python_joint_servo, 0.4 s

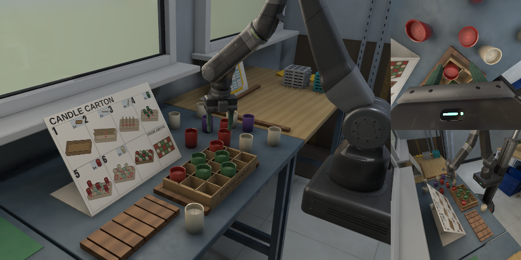R joints -6 41 92 0 47 50, 536 -18 113, 0 1 -100, -70 -71 0, 64. Torso joints 482. Base. Camera -53 966 625, 53 -74 -41, -81 -58 1
arm.servo_j([-0.097, 0.713, 1.613, 0.007, 0.813, 0.869])
arm.gripper.move(0.064)
torso.move(0.482)
base.move(0.000, 0.000, 0.000)

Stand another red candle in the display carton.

arm.servo_j([0.095, 0.802, 1.450, 0.004, 0.890, 0.680])
